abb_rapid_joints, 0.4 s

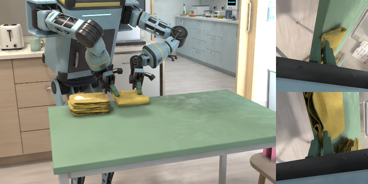R joints 104 -10 -141 121 -152 106 75, 360 -42 18, 84 -7 -54, 52 -20 83, 7. L joints 85 40 -117 126 -16 -59 11, 403 64 18, 68 -47 -56, 53 -21 82, 7. Torso joints 452. Base. Camera 1691 -952 469, -76 59 -26, 62 78 -2
T_ROB_R: MoveAbsJ [104.2,-9.6,-141.2,120.6,-152.5,105.8,75.3], vmax, fine, tool0;
T_ROB_R: g_MoveTo 7.3;
T_ROB_L: MoveAbsJ [84.9,39.5,-117.3,126.1,-16.1,-59.2,10.8], vmax, fine, tool0;
T_ROB_L: g_MoveTo 6.8;
Set_torso [452.3];
Set_base [0.0,0.0,0.0];

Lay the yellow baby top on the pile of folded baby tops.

T_ROB_R: MoveAbsJ [108.1,-7.4,-137.9,124.7,-150.5,105.4,73.9], vmax, fine, tool0;
T_ROB_R: g_MoveTo 6.2;
T_ROB_L: MoveAbsJ [89.6,39.7,-117.1,129.7,-9.6,-60.5,9.1], vmax, fine, tool0;
T_ROB_L: g_MoveTo 6.2;
Set_torso [453.4];
Set_base [0.1,0.0,0.0];
